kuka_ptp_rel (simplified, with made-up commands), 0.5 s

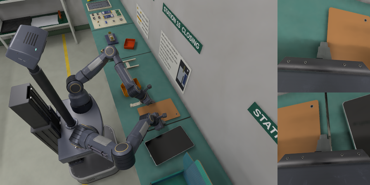R joints 40 49 51 108 70 -37 78, 584 -203 817, 64 11 -76, 2 -99 -12, 0. L joints 5 63 46 99 67 -58 101, 579 -16 817, 65 -7 -76, 3 -99 12, 0. Torso joints 425. Base. Camera 248 -677 1897, 19 58 -80, 95 -32 -1

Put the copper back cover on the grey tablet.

R: PTP_REL {A1 1.75, A2 -2.44, A3 0.34, A4 -0.35, A5 5.04, A6 2.03, A7 -4.29}
L: PTP_REL {A1 1.31, A2 -2.51, A3 1.07, A4 0.60, A5 3.42, A6 0.83, A7 -3.74}
